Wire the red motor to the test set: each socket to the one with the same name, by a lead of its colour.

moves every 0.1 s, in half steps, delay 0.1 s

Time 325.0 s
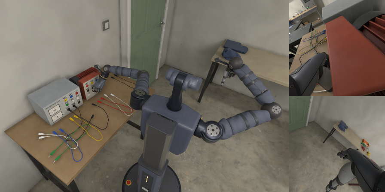C543 R647679489500600500550500587096t515488623i521606624m504606625r487607622l472604602e678664406 L417762543484597519549491587005t517468607i518438608m506457574r490460566l478461559e512707526

L549500598
L546500599499502504500e485500503
L546500599e473494504
L546500596499500502500e460490502
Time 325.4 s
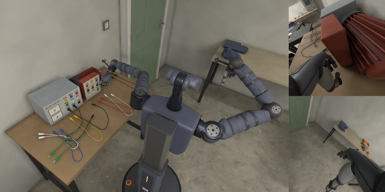C543 R647679489500600500550500587096t515488623i521606624m504606625r487607622l472604602e677664406 L428762567481597517550494587005t517468607i518438608m506457574r490460566l478461559e510708526

L537500578499500502500e453490501
L528498561499502502500
L526498551
L522500546502502501500
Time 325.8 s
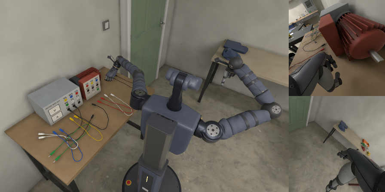C543 R647679489500600500550500587096t515488623i521606624m504606625r487607622l472604602e677664406 L436762581479597515550497587006t517468607i518438608m506457574r490460566l478461559e499706526

L513500528
L505500509500500500500
hold
hold
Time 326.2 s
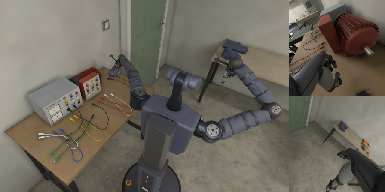C543 R647679489500600500550500587096t515488623i521606624m504606625r487607622l472604602e677664406 L437761584479596516550497587006t517468607i518438608m506457574r490460566l478461559e492705526

L504502508
L505502509
hold
hold
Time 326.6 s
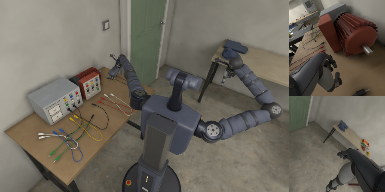C543 R647679489500600500550500587096t515488623i521606624m504606625r487607622l472604602e678664406 L438762585479596516550497587006t517468607i518438608m506457574r490460566l478461559e486704525

hold
hold
hold
hold
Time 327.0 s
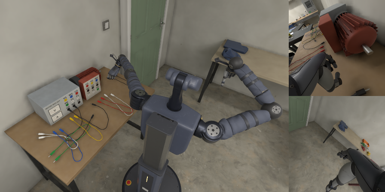C543 R647679489500600500550500587096t515488623i521606624m504606625r487607622l472604602e677664406 L438762585479596516550497587006t517468607i518438608m506457574r490460566l478461559e486704525

hold
L498500499 B501500500
L497500495 B503500500
L496500492 B504500500
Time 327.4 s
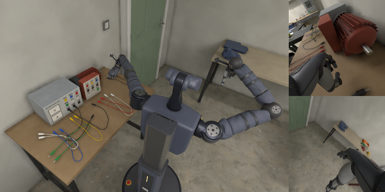C543 R647679489500600500550500587096t515488623i521606624m504606625r487607622l472604602e678664406 L438762585479596516550497587006t517468607i518438608m506457574r490460566l478461559e486704525

L496500492 B506500500
L494500488 B507500500
L491500485 B509500500
L489500481 B510500500
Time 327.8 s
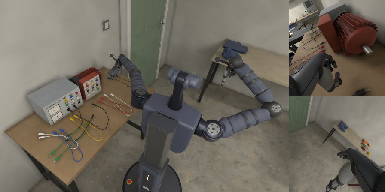C543 R649679491500600500550500587096t515488623i521606624m504606625r487607622l472604602e679664409 L438762585479596516550497587006t517468607i518438608m506457574r490460566l478461559e495706528

L488500480 B511500500
L489500478 B512500500
L487500474 B514500500
L487500474e524500502 B515500500
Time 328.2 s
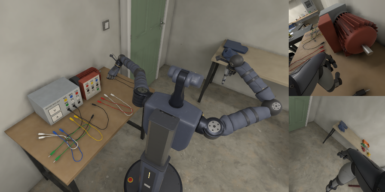C543 R652679496500600500550500587096t515488623i521606624m504606625r487607622l472604602e682664414 L438762585479596516550497587006t517468607i518438608m506457574r490460566l478461559e507708534

L487500474 B515500500
L484500472 B516500500
L483500471 B516500500
L484500472 B517500500
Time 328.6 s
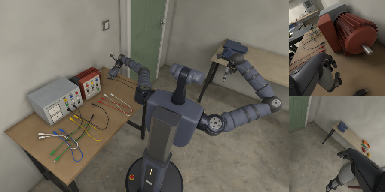C543 R655679502500600500549500587096t515488623i521606624m504606625r487607622l472604602e685664420 L438762585479596516550497587006t517468607i518438608m506457574r490460566l478461559e514708539

L484500472 B517500500
L484500469 B517500501
L483500471 B516500501
L484498472e511498499 B516500500
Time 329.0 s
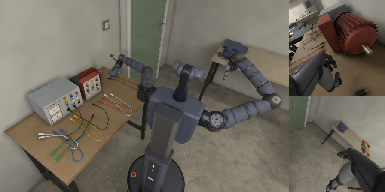C543 R658679508500600500549500587096t515488623i521606624m504606625r487607622l472604602e688664425 L437762585479596516550497587006t517468607i518438608m506457574r490460566l478461559e519709544

L484498472e511496499 B516500500
L486498473e508498499 B516500500
L487500474 B515500500
L488500477 B514500500
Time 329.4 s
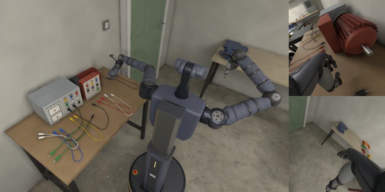C543 R662679514500600500549500587096t515488623i521606624m504606625r487607622l472604602e692664432 L438762585479596516550497587006t517468607i518438608m506457574r490460566l478461559e525709551

L486500476 B513500500
L486500479 B512500500
L491500482 B510500500
L493500484 B509500500
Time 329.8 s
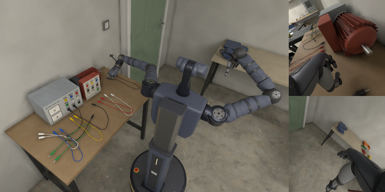C543 R664679519500600500549500587096t515488623i521606624m504606625r487607622l472604602e694664437 L438762585479596516550497587006t517468607i518438608m506457574r490460566l478461559e528710555

L493500487 B508500500
L493498489 B506500500
L495500491 B504500500
B503500500
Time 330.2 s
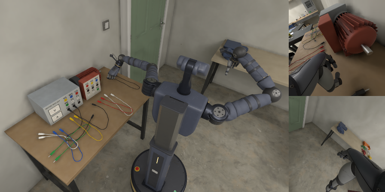C543 R666679521500600500549500587096t515488623i521606624m504606625r487607622l472604602e696664439 L438762586479596516550497587006t517468607i518438608m506457574r490460566l478461559e530710557

L498500496
hold
hold
L504504511498502499500
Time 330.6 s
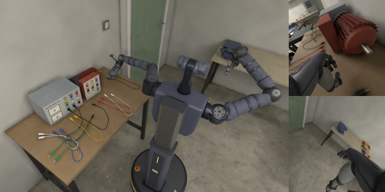C543 R666679522500600500549500587096t515488623i521606624m504606625r487607622l472604602e696664439 L438762585479596516550497587006t517468607i518438608m506457574r490460566l478461559e530710558

L512510527497504497500
L519518543494504498500
L523524552494506498500
L523528554494506498500
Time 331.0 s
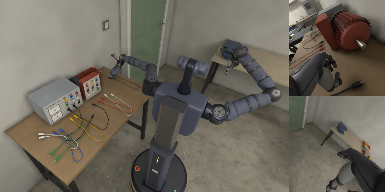C543 R666679521500600500549500587096t515488623i521606624m504606625r487607622l472604602e696664439 L441765593481597513553499585006t517468607i518438608m506457574r490460566l478461559e527712558

L520530549497504497500
L514528534
L509522520500502497500
L505512509
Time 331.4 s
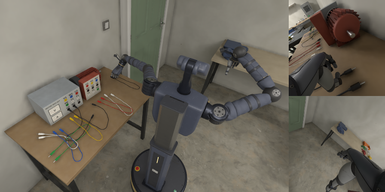C543 R666679521500600500549500587096t515488623i521606624m504606625r487607622l472604602e696664439 L444771601482598511554500584006t517468607i518438608m506457574r490460566l478461559e522714557

L502504501500500500500
hold
L500498500
L499500502
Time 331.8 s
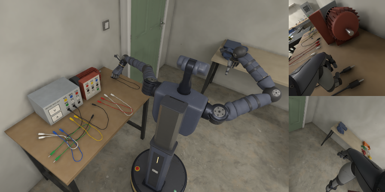C543 R666679521500600500549500587096t515488623i521606624m504606625r487607622l472604602e696664439 L445772601482598511554500584006t517468607i518438608m506457574r490460566l478461559e520714557

L495508506
L491516508
L491524508500498500500
L492528507
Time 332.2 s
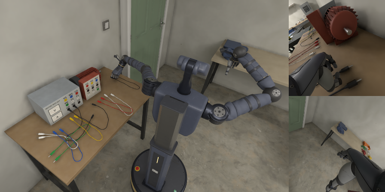C543 R666679521500600500549500587096t515488623i521606624m504606625r487607622l472604602e696664439 L443775603482598511554501584006t517468607i518438608m506457574r490460566l478461559e516715557

L496526505
L499518502
L500508500
L500502500
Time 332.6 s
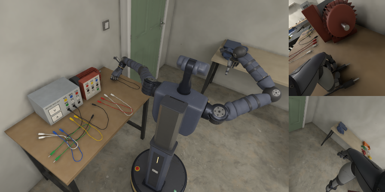C543 R666679521500600500549500587096t515488623i521606624m504606625r487607622l472604602e696664439 L443779604482598511554500584006t517468607i518438608m506457574r490460566l478461559e512717556

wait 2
Lt500497500i500504500
Lt500496500i500505500
Li500505500
Lt500497500i501505500
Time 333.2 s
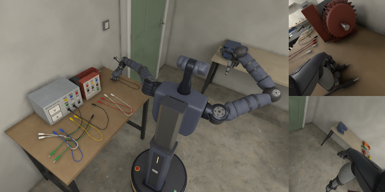C543 R666679521500600500549500587096t515488623i521606624m504606625r487607622l472604602e696664439 L443779604482598511554500584001t517465607i518442608m506457574r490460566l478461559e512717556

Li501505500
Lt500500499i500503500
Lt501498497i501504497m500500499r500500499l501500499
Lt502492494i502509493m500500497r500500497l501500497
